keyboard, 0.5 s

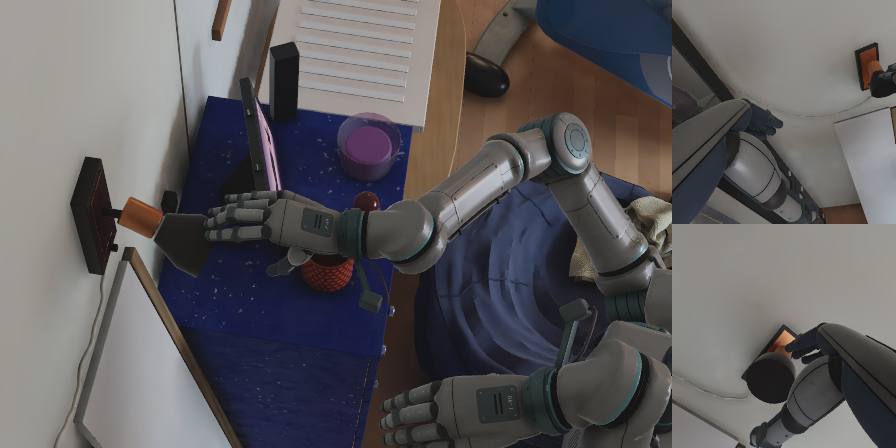R -50 1273 738, -69 72 9, -71 -70 9, 93, tips 15 -10 122, 21 103 119, 4 105 123, -13 105 119, -28 102 98. L 170 1110 454, -24 95 21, 97 21 15, 93, tips 15 10 122, 21 -103 119, 4 -105 123, -13 -106 119, -28 -102 98. Camera 2647, 5 85 52, 100 -5 0

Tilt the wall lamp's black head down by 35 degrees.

R> f22
